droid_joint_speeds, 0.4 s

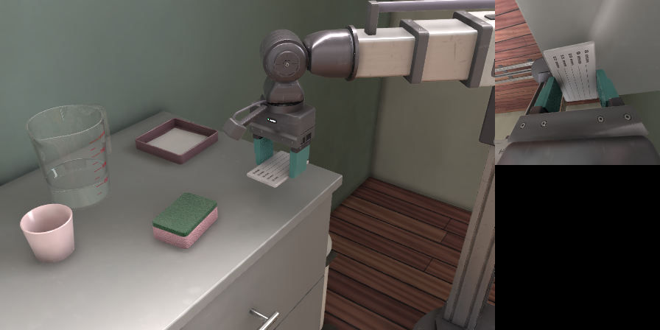R joints 47 69 69 0 -90 -46, 419 -390 64, 0 0 -100, -1 -100 0, 59. Torso joints 617. Camera 1020 18 490, -67 -54 -51, -62 79 -1

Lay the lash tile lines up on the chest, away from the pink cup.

[0.00, 0.000, 0.000, 0.00, 0.00, 0.00, 0.43, -0.027]
